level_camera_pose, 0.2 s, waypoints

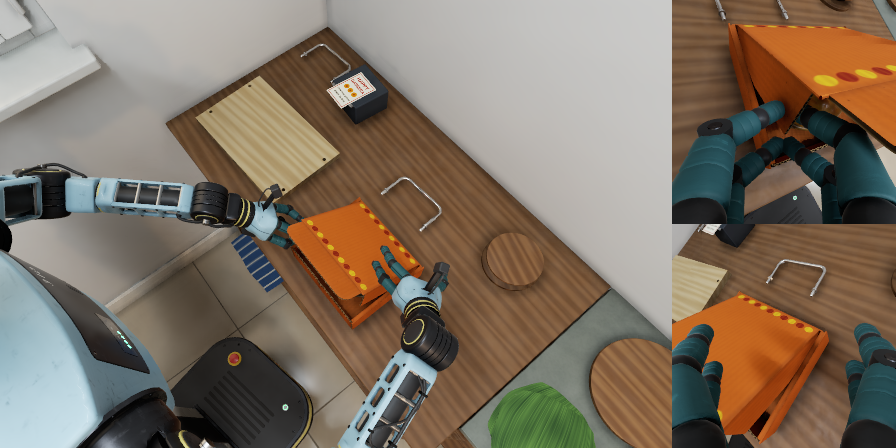R 114 864 288, -1 66 75, 89 34 -29, 112, tips 19 -66 131, 19 66 131, -19 66 131, -19 -66 131. L -117 928 408, 74 67 1, 30 -31 -90, 0, tips 19 8 131, 19 -7 130, -19 -6 130, -19 5 130. Base. Camera 1854, -4 91 41, 100 4 0
R528716322499566575589534471112t500500500i500500500m500500500r500500500 L471732352574567501530469410000t500500500i500500500m500500500r500500500 B500500500

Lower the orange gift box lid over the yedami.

R525720342491565575592535481112 Lt500492496i499512494m500511495r500489494
